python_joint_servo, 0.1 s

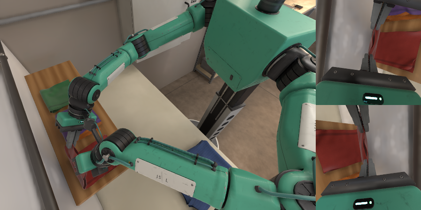R joints 72 4 -62 59 51 -61 -61, 833 72 1251, 53 37 -76, 75 20 63, 3. L joints 92 35 -101 84 62 -45 -20, 810 169 1254, 66 -20 -73, -75 -19 -63, 3. Torso joints 908. Base. Camera 657 366 1776, -28 -51 -81, -91 41 5
right.servo_j([1.250, 0.072, -1.088, 1.022, 0.894, -1.070, -1.069])
right.gripper.move(0.003)
left.servo_j([1.601, 0.619, -1.770, 1.460, 1.085, -0.782, -0.351])
left.gripper.move(0.003)
torso.move(0.908)
base.move(0.000, 0.000, 0.000)

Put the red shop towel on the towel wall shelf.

right.servo_j([1.212, 0.120, -1.108, 1.125, 0.854, -1.047, -1.019])
left.servo_j([1.591, 0.639, -1.791, 1.531, 0.971, -0.777, -0.248])
base.move(0.000, 0.000, 0.001)
